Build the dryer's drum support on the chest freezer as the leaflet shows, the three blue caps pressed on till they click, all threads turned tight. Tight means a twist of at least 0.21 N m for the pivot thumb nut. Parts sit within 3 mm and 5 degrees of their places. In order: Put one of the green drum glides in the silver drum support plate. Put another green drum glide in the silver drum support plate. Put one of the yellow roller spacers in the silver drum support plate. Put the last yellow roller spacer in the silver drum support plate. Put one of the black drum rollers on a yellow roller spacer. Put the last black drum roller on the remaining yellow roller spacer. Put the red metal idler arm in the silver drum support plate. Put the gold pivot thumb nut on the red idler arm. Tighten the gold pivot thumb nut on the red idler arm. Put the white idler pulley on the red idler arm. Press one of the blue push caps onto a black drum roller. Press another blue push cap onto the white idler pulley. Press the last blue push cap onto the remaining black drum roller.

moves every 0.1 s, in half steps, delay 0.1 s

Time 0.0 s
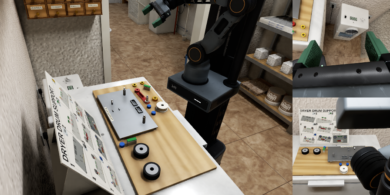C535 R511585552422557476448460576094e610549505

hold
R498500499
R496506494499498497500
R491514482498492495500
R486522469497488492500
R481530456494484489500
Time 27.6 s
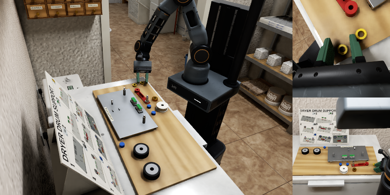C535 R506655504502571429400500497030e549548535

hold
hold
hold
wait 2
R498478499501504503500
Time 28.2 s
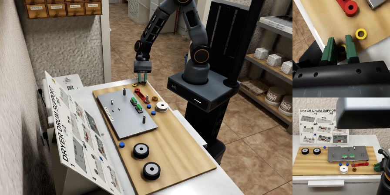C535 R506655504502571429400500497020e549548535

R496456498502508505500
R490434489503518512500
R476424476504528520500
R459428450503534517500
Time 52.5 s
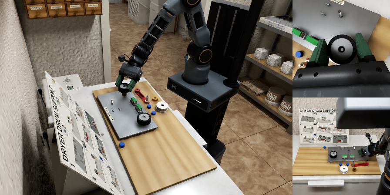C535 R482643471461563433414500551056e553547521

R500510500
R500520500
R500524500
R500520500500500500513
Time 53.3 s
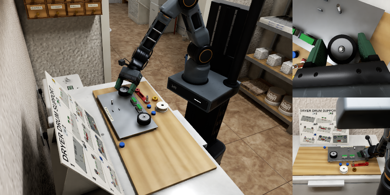C535 R482648471461563433414500551069e550548520

hold
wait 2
R500480500
R502460501501496503500
R506460501510478516500
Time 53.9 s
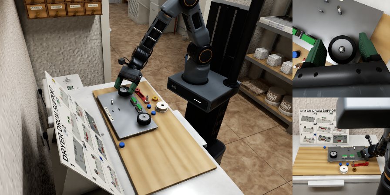C535 R482645471461563433414500550069e551548520

R509474500520458532500
R513486500527444541500
R517492501531438543500
R519496502532432546500
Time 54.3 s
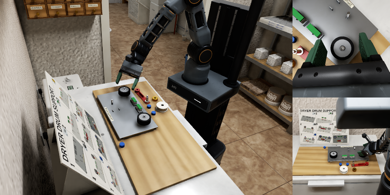C535 R485640471467566432406472518069e556545522

R521498503532426548460
R521500503532422548460
R521500503532420548460
R521502503531418548500
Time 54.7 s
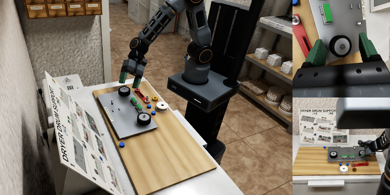C535 R489640472480573435429443459069e557545523

R520502505529416547500
R518502504527416546460
R518502504526416543464
R518502504525416541500
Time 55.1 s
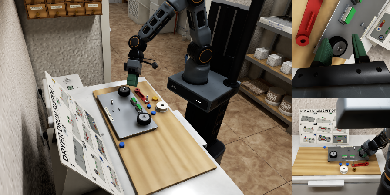C535 R493640473491581442490442419039e558545522

R515502505525418536500
R515502505524422533500
R515502505523424531500
R514502504520426527500
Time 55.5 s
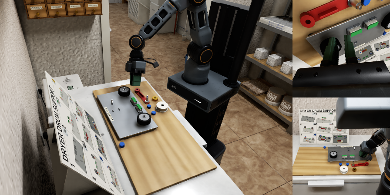C535 R497641474499590456553463424016e559544521

R511502505519430525500
R513504506518434522500
R514502504517436519500
R512502503517438515500
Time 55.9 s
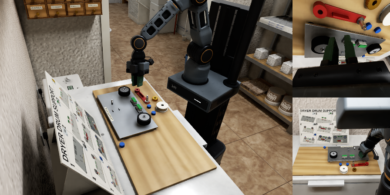C535 R500641475501595470590486458016e560544520

R511504505517442515500
R511504505516444512500
R511504505515446511500
R509504504515450509500
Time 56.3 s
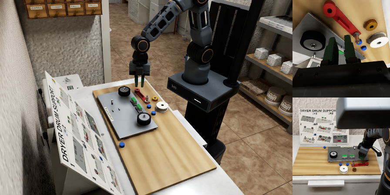C535 R502642476502599483600498500016e561544519

R509504504514454507500
R507506503513458506500
R507508503514460504500
R507508503512466503500
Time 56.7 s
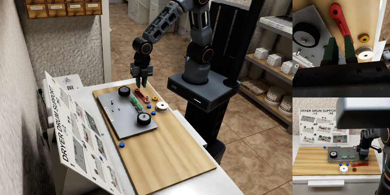C535 R504643477500600494594502533016e562544517

R504508502510474502500
R501506503506486501500
R500502500502494501500
hold
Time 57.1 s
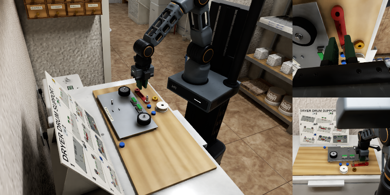C535 R504644478499600500587500548016e561545516

hold
R500516500
R500530500
R500540500
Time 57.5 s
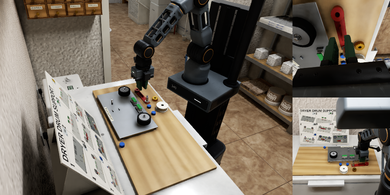C535 R505647478499600500587501549016e561545515

R500542500
R502536501
R502524501
R500512500
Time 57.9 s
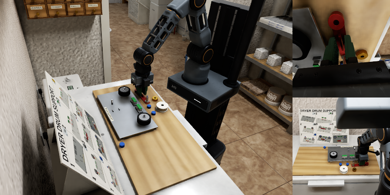C535 R505655478499600500587501549016e556547512

hold
hold
R500500500500500500484
hold
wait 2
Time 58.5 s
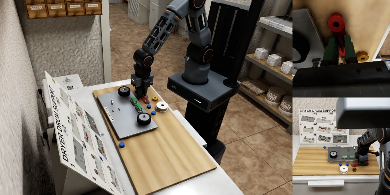C535 R505656477499600500587501549016e555548512

hold
hold
hold
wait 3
R500478500
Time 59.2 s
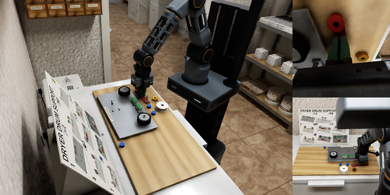C535 R505656477499600500587501549003e555548512

R497456496
R484436482500502500500
R469430463
R447440440500504500500
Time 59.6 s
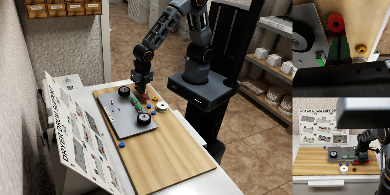C535 R503648476499600500588501548003e558546514

R431462421500506500500
R422484408500506500500
R422498408500506500500
R430506418
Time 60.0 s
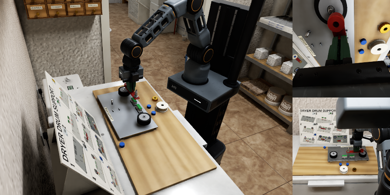C535 R490638460500600501589500545003e550552506

R441514433497502501500
R460520454497502501500
R477524474
R490516489
